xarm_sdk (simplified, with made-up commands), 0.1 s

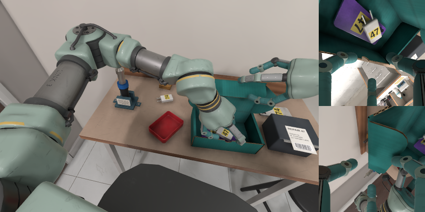R 516 -88 1044, 37 75 -55, -90 14 -42, 66, tips 0 -37 146, 41 24 147, -33 19 147. L 418 -74 918, 18 -54 -82, 95 -12 28, 60, tips 0 38 147, 33 -19 146, -33 -19 147. Base. Camera 101 28 1309, 64 25 -73, 36 -93 0
right.set_servo_cartesian([515.8, -87.7, 1044.2, -142.7, 46.5, -70.1])
right.set_gripper_position(394)
right.move_thumb(0.0, -37.5, 146.3)
right.move_index(40.7, 24.0, 147.5)
right.move_middle(-33.1, 18.8, 146.8)
left.set_servo_cartesian([417.6, -73.8, 917.7, 160.9, 29.6, 73.3])
left.set_gripper_position(358)
left.move_thumb(0.0, 37.6, 146.8)
left.move_index(32.7, -19.2, 146.2)
left.move_middle(-33.2, -18.9, 146.9)
base.move(0.0, 0.0, 0.0)

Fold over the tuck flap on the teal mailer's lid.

right.set_servo_cartesian([518.2, -87.1, 1080.9, -143.0, 46.2, -70.4])
right.set_gripper_position(383)
right.move_thumb(0.0, -38.2, 146.2)
right.move_index(39.7, 19.0, 147.5)
right.move_middle(-33.4, 18.7, 146.7)
left.set_servo_cartesian([413.7, -69.1, 941.1, 161.7, 29.5, 73.7])
left.set_gripper_position(371)
left.move_thumb(0.0, 37.8, 146.8)
left.move_index(36.0, -20.7, 146.6)
left.move_middle(-33.7, -19.0, 146.8)
base.move(0.0, 0.1, 0.0)
